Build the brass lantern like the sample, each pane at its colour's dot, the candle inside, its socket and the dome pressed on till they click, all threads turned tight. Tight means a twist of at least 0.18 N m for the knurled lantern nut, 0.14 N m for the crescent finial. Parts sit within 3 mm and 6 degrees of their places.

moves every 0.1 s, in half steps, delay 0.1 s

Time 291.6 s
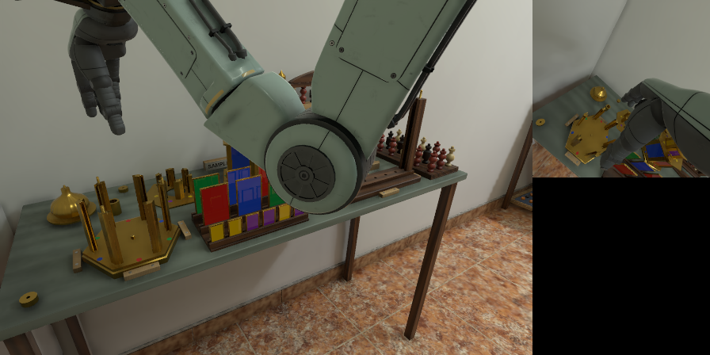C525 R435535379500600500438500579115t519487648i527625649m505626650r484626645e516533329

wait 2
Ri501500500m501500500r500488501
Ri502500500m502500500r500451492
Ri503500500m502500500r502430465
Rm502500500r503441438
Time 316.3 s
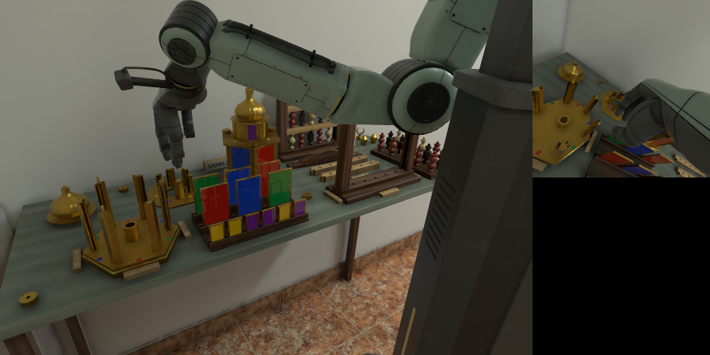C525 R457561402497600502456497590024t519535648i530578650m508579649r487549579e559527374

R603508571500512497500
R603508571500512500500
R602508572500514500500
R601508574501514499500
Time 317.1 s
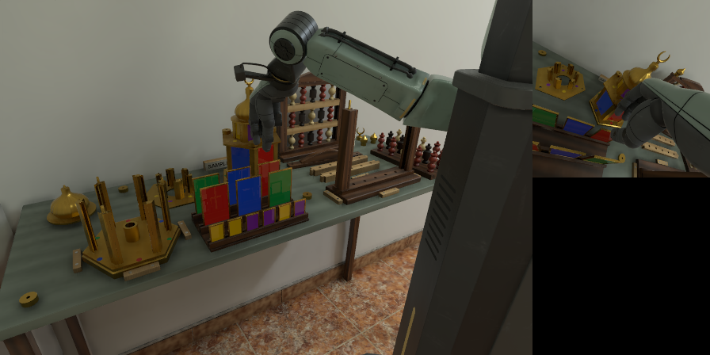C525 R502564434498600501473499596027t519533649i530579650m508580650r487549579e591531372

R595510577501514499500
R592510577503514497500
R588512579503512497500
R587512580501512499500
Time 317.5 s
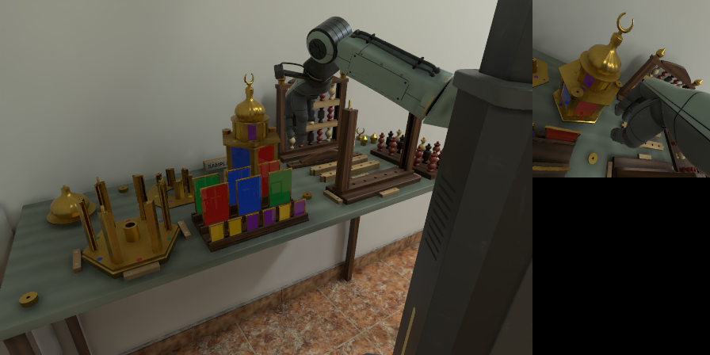C525 R523566451499600501482499598027t519533649i530579650m508580650r487549579e596531367

R587512580501512499500
R587512583501512499500
R587512586501512499500
R586512590501512499500
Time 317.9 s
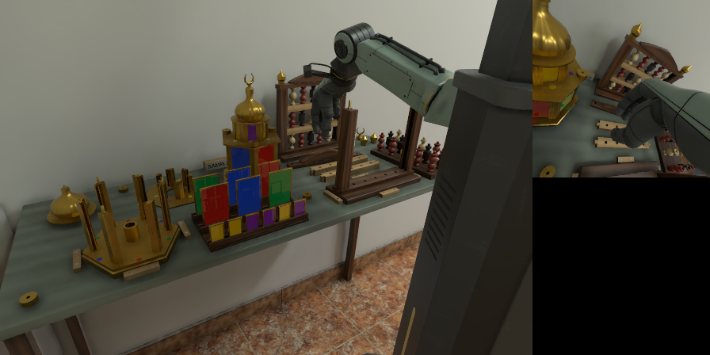C525 R542569468499600500491500600027t519533649i530579650m508580650r487549579e593531367

R583512593500514497500
R580512596501512496500
R576514597503512497500
R573514600
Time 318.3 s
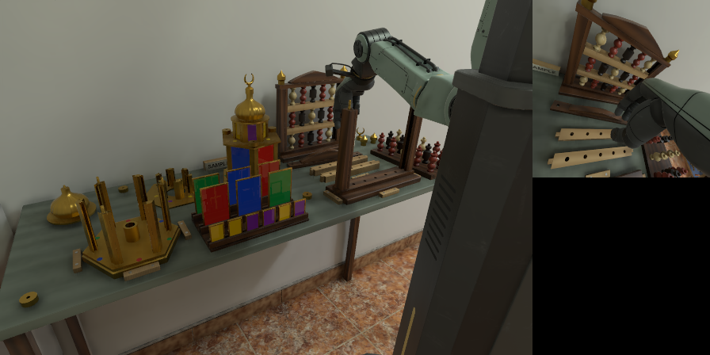C525 R560572488500600499500501600027t519533649i530579650m508580650r487549579e588531377

R568514603
R559516607501502499500
R552516608
R538516603
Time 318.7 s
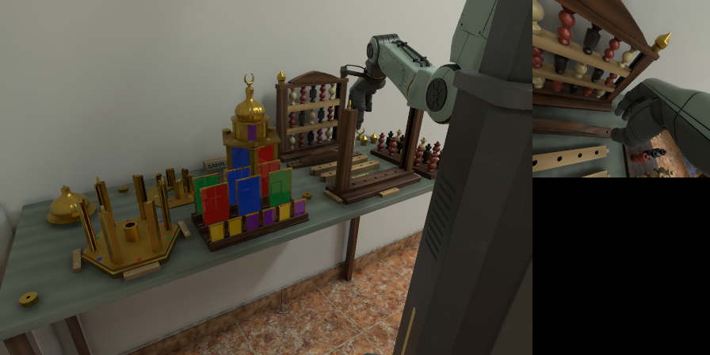C525 R575575510500600500503500600027t519533649i530579650m508580650r487549579e587529395

R521514593
R506514571
R496514548
R494510527
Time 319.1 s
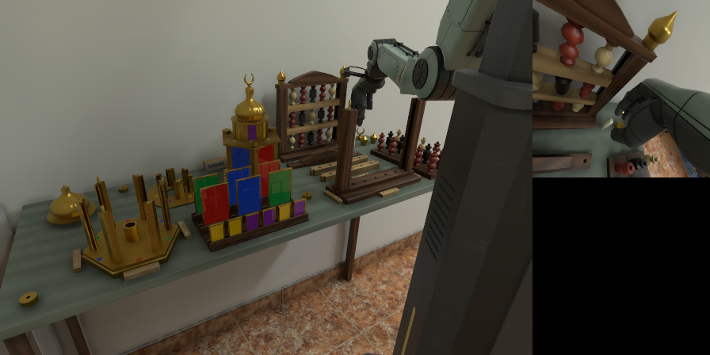C525 R581579530500600499504501600027t519533649i530579650m508580650r487549579e588523414

hold
hold
hold
R499500501
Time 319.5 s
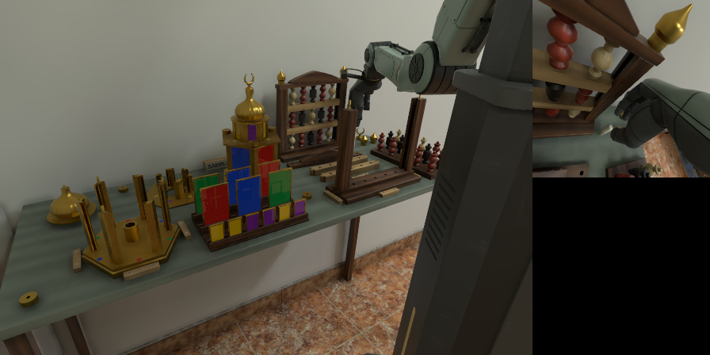C525 R581580533500600500504500600027t519533649i530579650m508580650r487549579e587522417

hold
hold
hold
R500510497
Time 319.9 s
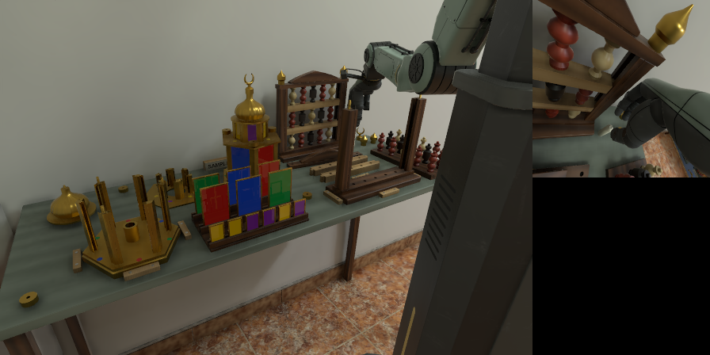C525 R580580533500600500504500600027t519533649i530579650m508580650r487549579e587522417

R500522497499500501500
R500532497
R500536500
R499534499
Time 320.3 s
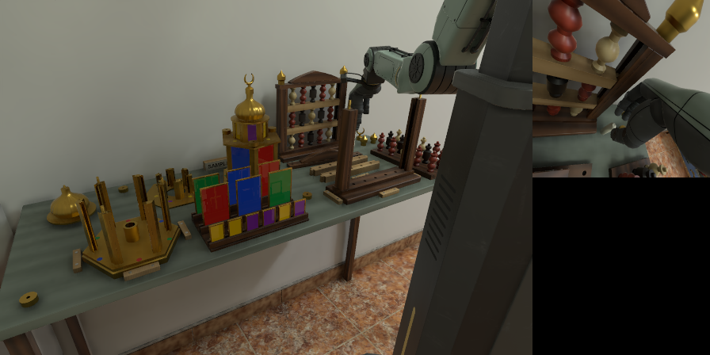C525 R580584533500600500504500600027t519533649i530579650m508580650r487549579e587522417

R499528499
R500524500
R500518500
hold
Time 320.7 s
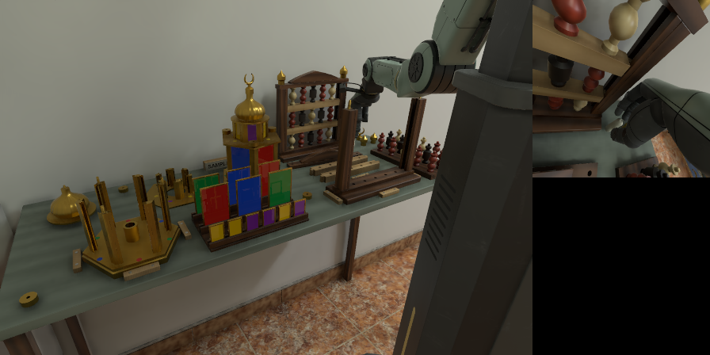C525 R580591533500600500504501600027t519533649i530579650m508580650r487549579e587521418

R500502500
Rt500503500i500497500m500498500
Rt500506500i500494500m500495500
Rt500506500
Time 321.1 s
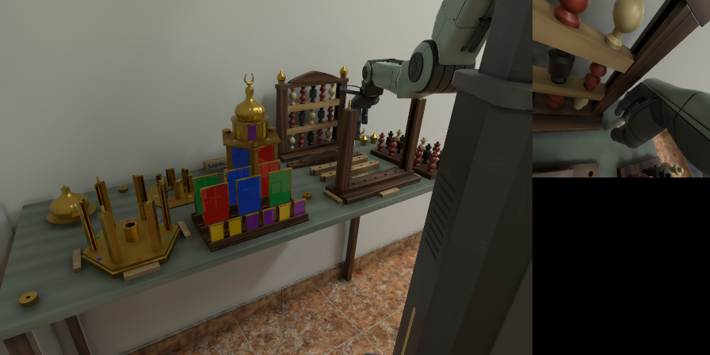C525 R580592533500600500504500600026t519533649i530579650m508579650r487549579e587521418

Rt500505500i500494500m500495500
Rt500505500i500494500m500495500
Rt500505500i500494500m500495500
Rt500500499i500498500m500495500
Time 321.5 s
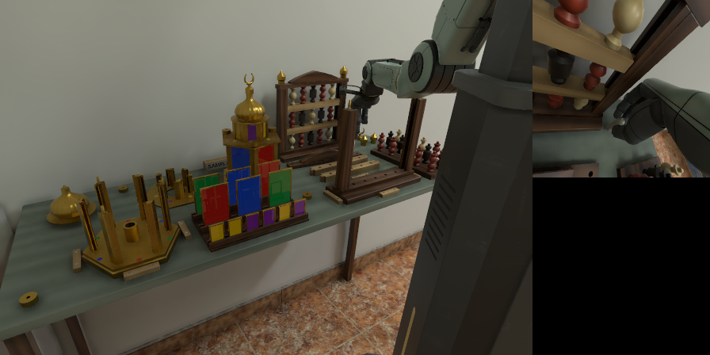C525 R580592533500600500504500600013t519540649i530571651m508573650r487549579e587521418

Rt500499499i500499499m500495500
Rm500495500
Rt501506499i500496499m500500499
Rt501511498i499494499m500500499r500500497
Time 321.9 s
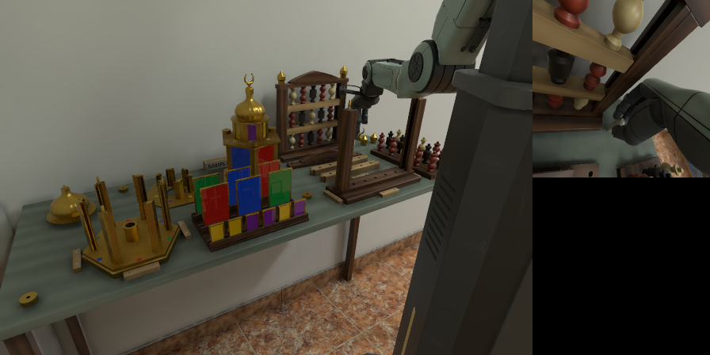C525 R580592533500600500504500600011t519539649i531569650m508567650r487549579e587521418

Rt501509498i499495499
Rt501508498i499495498m500497498r500500496
Rt501508498i499494498r500500497
Rt501509498i499493498m500496498r500500497
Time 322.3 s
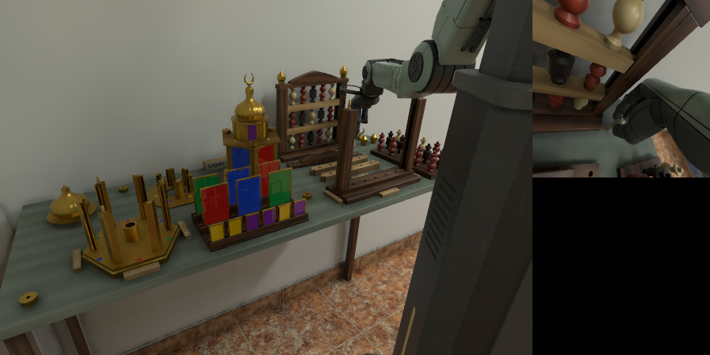C525 R580592533500600500504500600008t519541648i531569650m508569650r487549576e587521418

Rm500497499r500500497
Rt501510497r500501497
R500496500r500501497
R501476499r500501497
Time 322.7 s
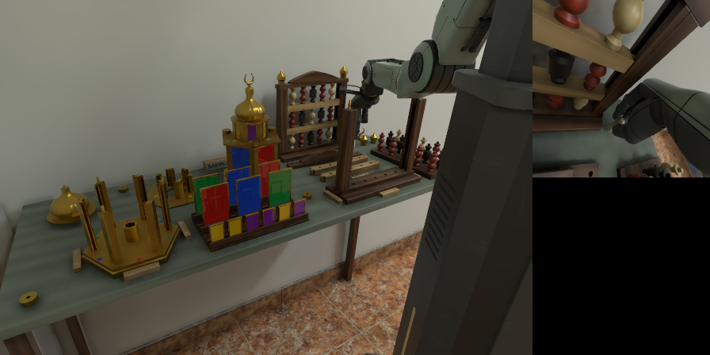C525 R580592533500600500504500600008t519541649i531568651m508569650r487549572e587521418

R501456493t502510497m499496498r500501497
R501450466
R499454436t502512497i498492497m500495498r500501498
R478460415500498500500r500501499
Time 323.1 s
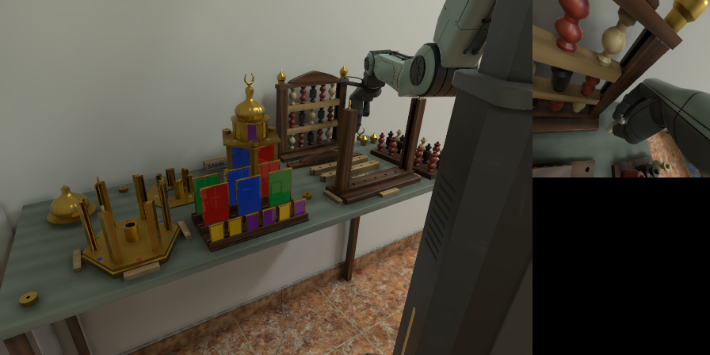C525 R580584530500600500504500600007t519542648i531568651m508568649r487550569e587523413

R455464401
R438470399500496500500t502513496
R430474402499494501500
R423476404497494500500
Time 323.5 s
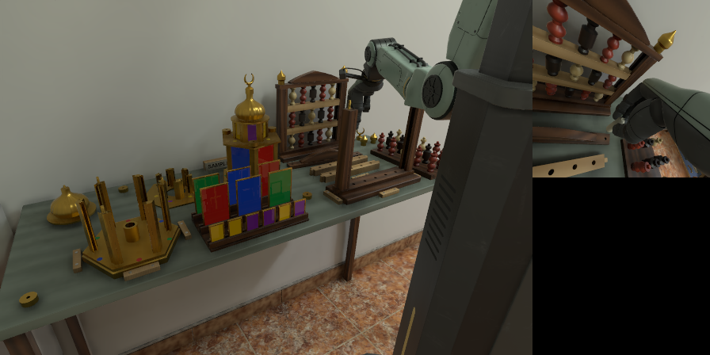C525 R572576510500600501502499600007t519542649i531568650m508568649r487551568e586529394

R421476405497494500500
R419478408499492501500
R416478411499492501500
R414478413499492501500
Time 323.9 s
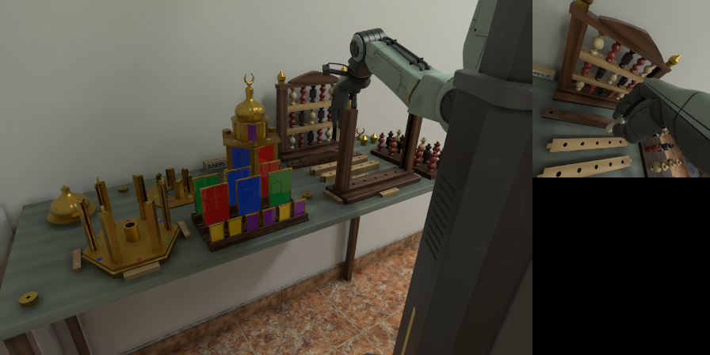C525 R555570489500600502497498600007t519542649i531568650m508568649r487551568e587531378

R413480414499494501500
R412480416499494501500
R409480416499492501500
R408482417497492500500
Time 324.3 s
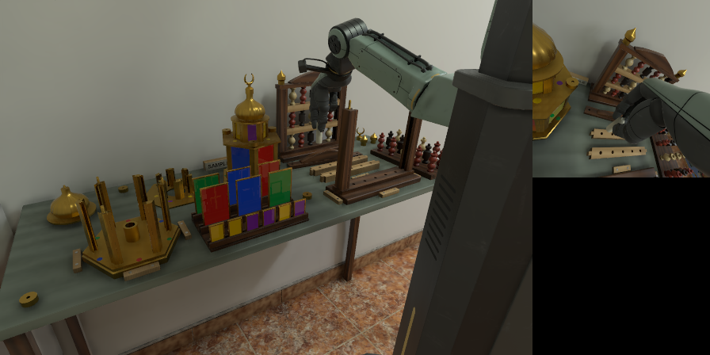C525 R536565470500600502493498600007t519542649i531568650m508568649r487551568e591531371

R408482417497492500500
R406480419499492501500t503512496i498491496
R406482419499494501500
R405482420499494501500
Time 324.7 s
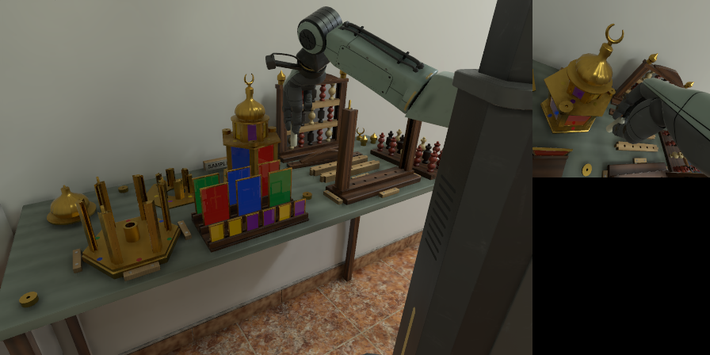C525 R516561452500600503487498599007t519542649i531568650m508568649r487551568e590531372

R405482420499492501500
R403482422499492501500
R402482420497492500500
R402482420497492500500
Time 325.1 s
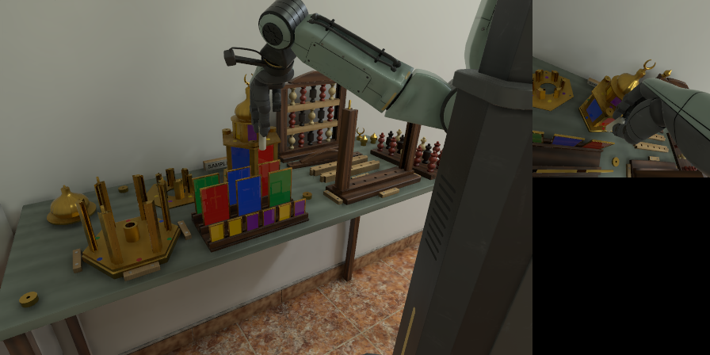C525 R496557435500600503482497598007t519542648i531568650m508568649r487551568e581531376

R402484423499492501500
R402484423499494501500
R402484423499494501500
R402484423499492501500
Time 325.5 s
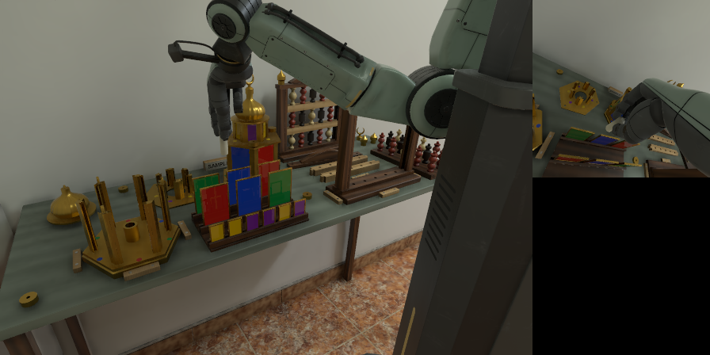C525 R475553418500600503478497597007t519542648i531568650m508568649r487551568e565529376

R402484426499492501500
R402486426499492501500
R402490426499492501500
R402494426499494501500
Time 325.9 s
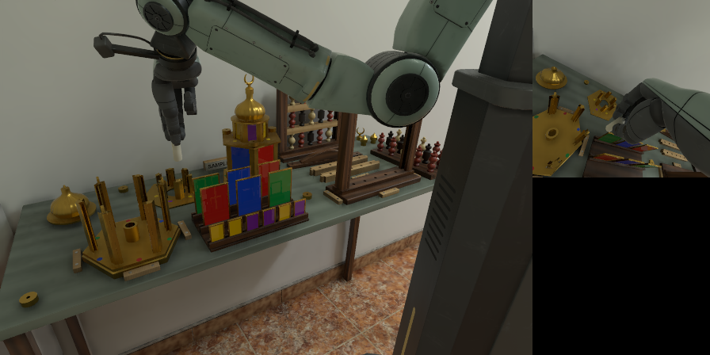C525 R453550401499600503472497596007t519542648i531568650m508568649r487551568e547522372

R405502432500494503500
R433538452
R465580476
R488596492499498501500
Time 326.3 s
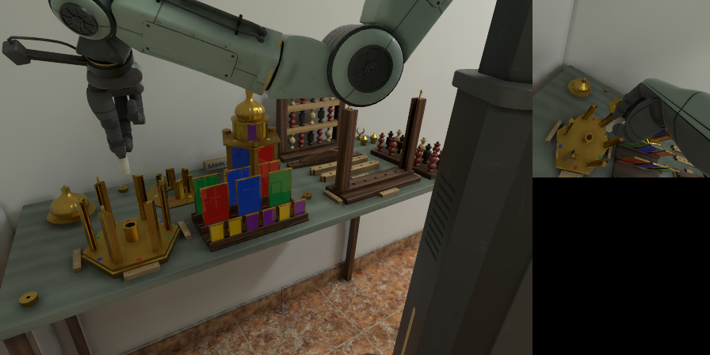C525 R434553386499600503469496595007t520542648i531568650m508568649r487551568e532514367

R500590500
R501574501
R501556501
R501530501
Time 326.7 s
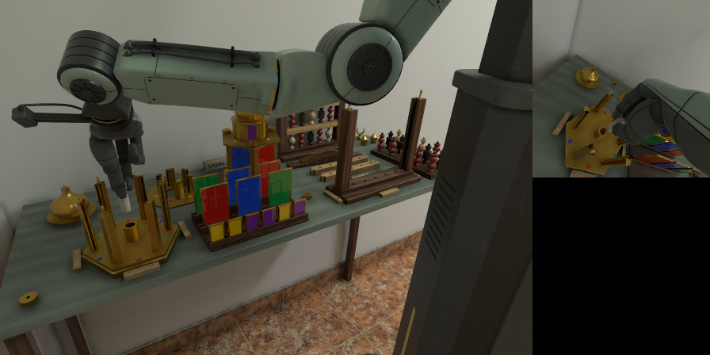C525 R432572385499600503468497595007t520542648i531568650m508568649r487551568e532514366

hold
hold
hold
hold
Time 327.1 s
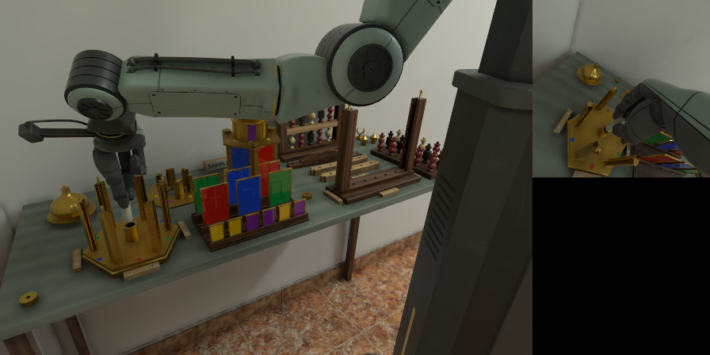C525 R432575385499600503468497595007t520542648i531568650m508568649r487551568e532514366

hold
hold
hold
hold
R500502500
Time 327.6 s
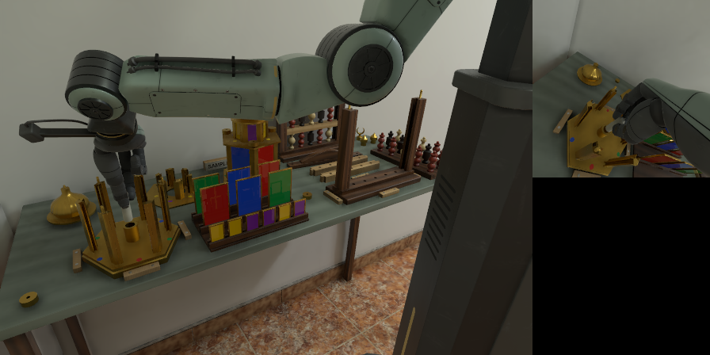C525 R432576386498600503468497595007t520542648i531568650m508568649r487551568e532514367

R500506500501500499500
R500510500503500497500
R500510500
R500508500
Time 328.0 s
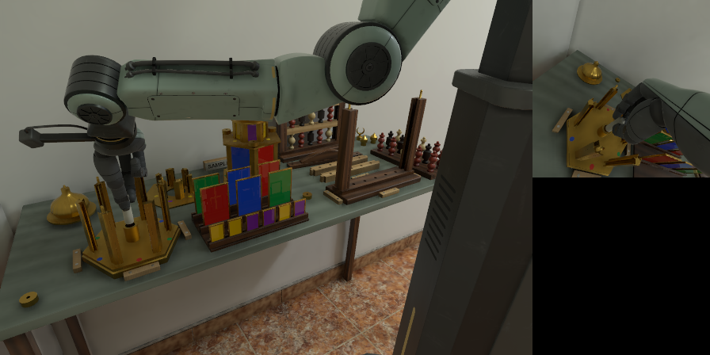C525 R432577386500600504468496595007t520542648i531568650m508568649r487551568e531513366

R500508500
R500508500
R500510500
R500510500
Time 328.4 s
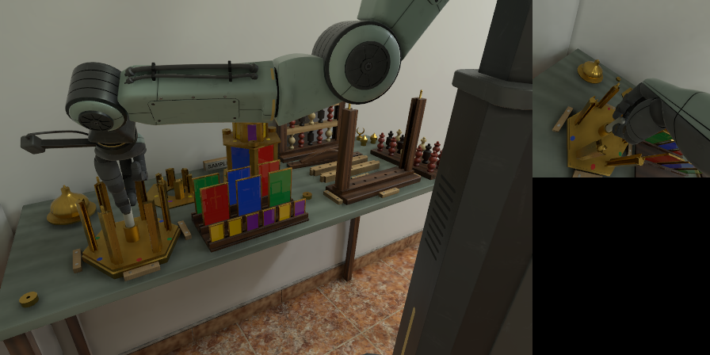C525 R432579386500600504468496595007t520542648i531568650m508568649r487551568e531513366

R500500500
hold
Rt502512497i498490497m499497499
hold
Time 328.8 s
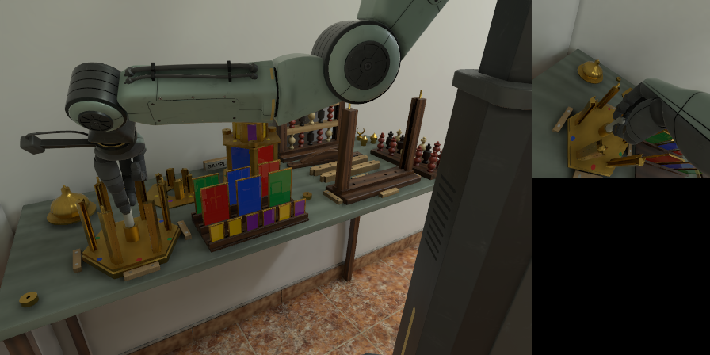C525 R432579386500600504468496595007t520542648i531568650m508568649r487551568e531513366

hold
hold
R501490501t502510497i498491497m500498499
R501480501t502508498i498492497
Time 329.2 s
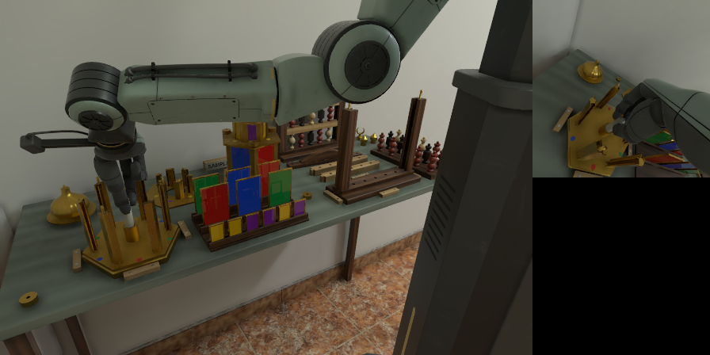C525 R432579386500600504468496595007t519542649i531568650m507568650r487551568e531513366

R500484500m500499499
hold
hold
hold
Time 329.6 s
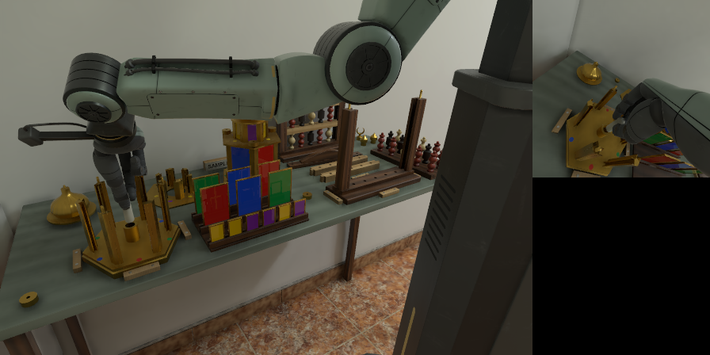C525 R432576386500600504468496595008t519541649i531568650m508568649r487551568e531513366

hold
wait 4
R500502500
R500506500500500503500
R500510500
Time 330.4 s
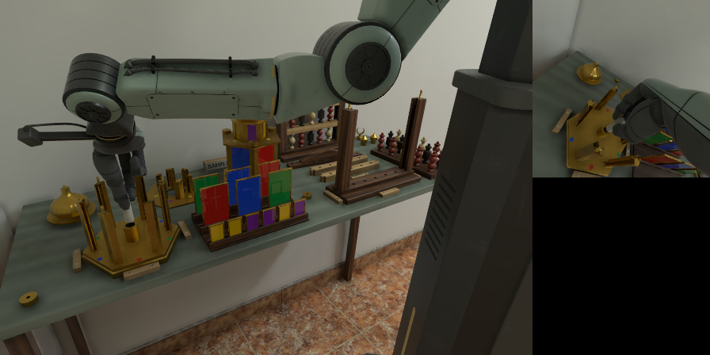C525 R432576386500600504468496595008t519541649i531568650m508568649r487551568e531513366

R500510500
R500510500
R500510500
R500510500
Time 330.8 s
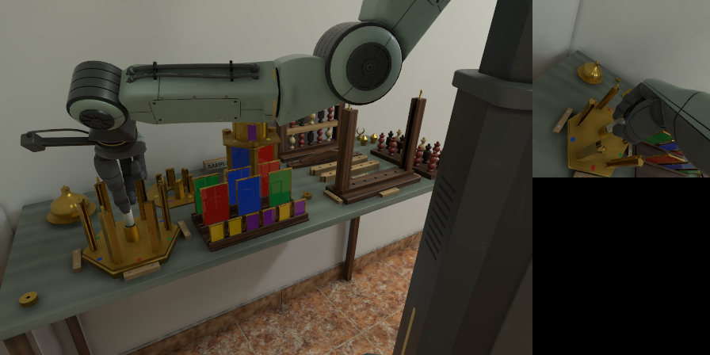C525 R432579386499600504468496595008t519541649i531568650m508568649r487551568e531513366

R500508500
R501508501
R500508500
R500510500
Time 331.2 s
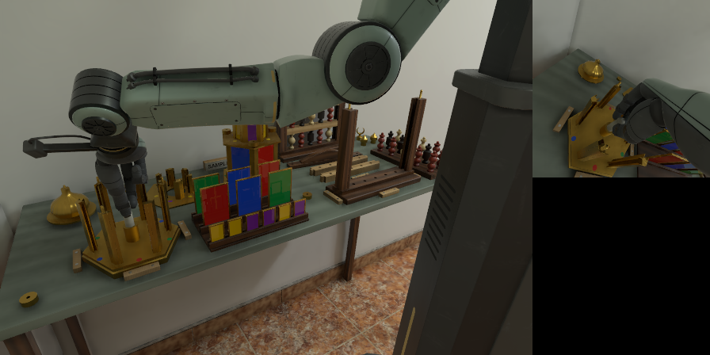C525 R432581386499600504468496595008t519541649i531568650m508568649r487551568e531513366

R500510500
hold
R500502500
hold
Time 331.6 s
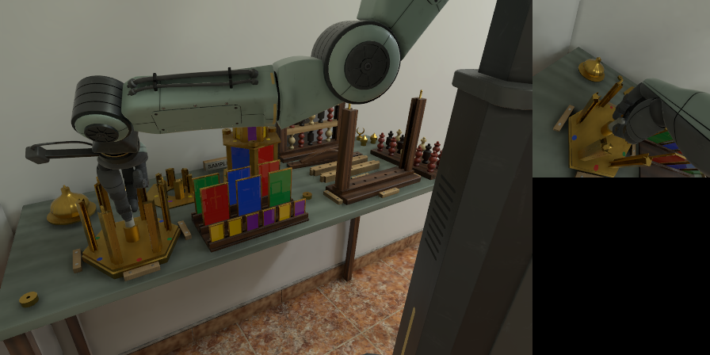C525 R432583386499600504468496595008t519541649i531568650m508568649r487551568e531513366

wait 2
R501502499t501504499i499496499m500499500
Rt499500500i500499500m500499500
R500502500t500499500i500501500m500501500
hold
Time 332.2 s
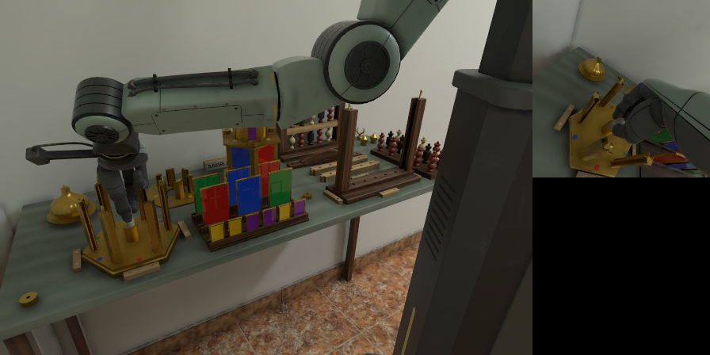C525 R432583386498600504468496595009t519541649i531568650m508568650r487551568e531513366

Rt501499500i500501500m500502500
R500496500i500501500m500502500
R503476500t500495500i500506500m500506500r500500501
R503452500t500493499i499510499m500508500r500498505
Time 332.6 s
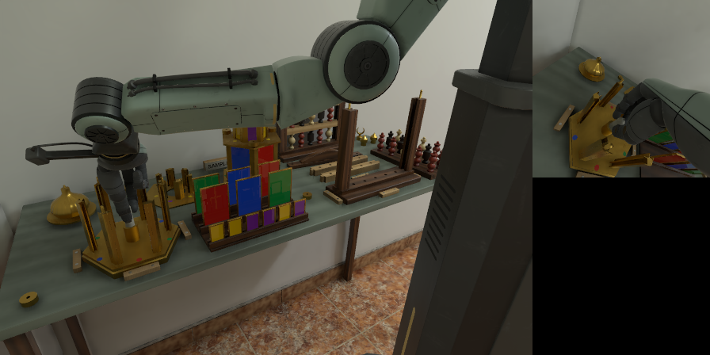C525 R432583386499600504468496595012t519539649i532570650m508570649r487551568e531513366

R500428500t500495500i499508500r500499506
R501412501t501502500i499500500m501500500r500499506
R509404502i500497500r500499506
R523412508499498499500r500499505
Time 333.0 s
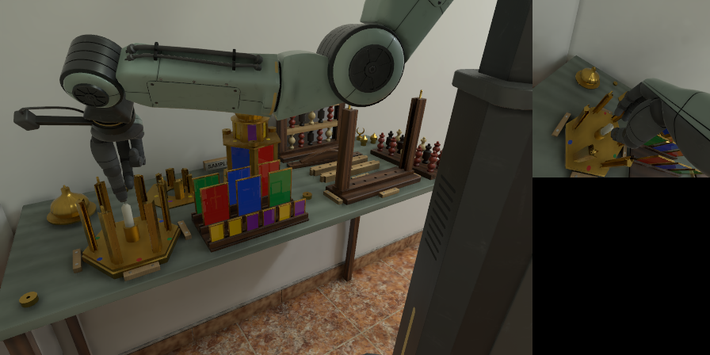C525 R432568386498600504468496595025t519534649i530578650m508577649r487550574e532514366

R555448520499494499500r500499504
R583488533499492499500
R599514540500490497500
R601524538500490497500
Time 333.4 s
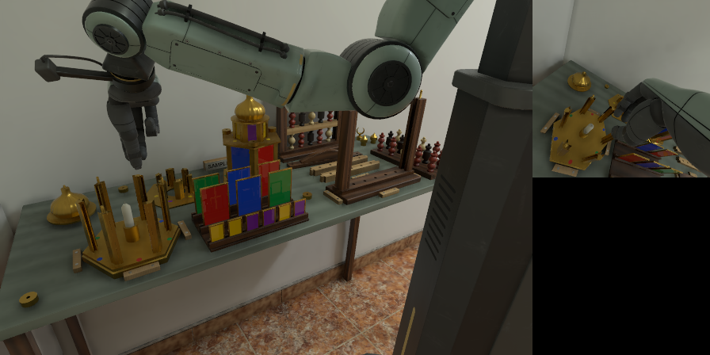C525 R443556390498600503464497593019t520537649i531575650m508575649r487549579e542520369

R599530537499490499500
R596532537497492497500
R588532535497492497500
R576532530499492499500
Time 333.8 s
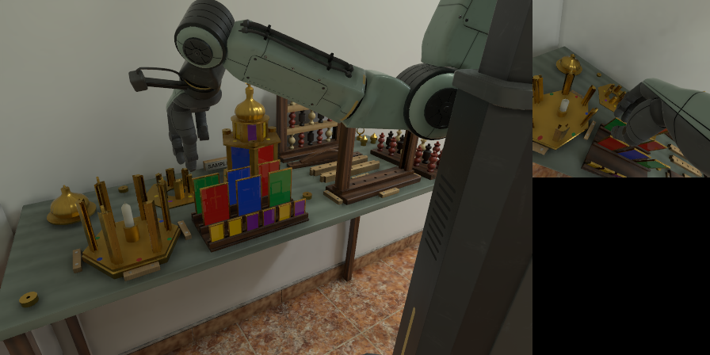C525 R465562398499600501457498590019t520537649i531575650m508575649r487548579e565529373

R558528523501494499500
R537524515500496497500
R516514506
R504506501
